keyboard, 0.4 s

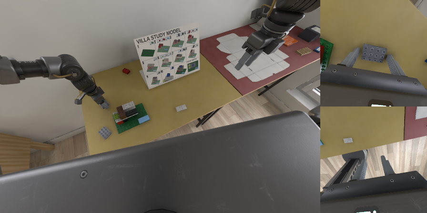R 328 308 346, -1 100 0, 90 1 44, 42. L -362 609 344, 0 100 0, -70 1 71, 80. Camera 622, 0 89 46, 100 0 0

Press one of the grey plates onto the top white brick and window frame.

L> x32
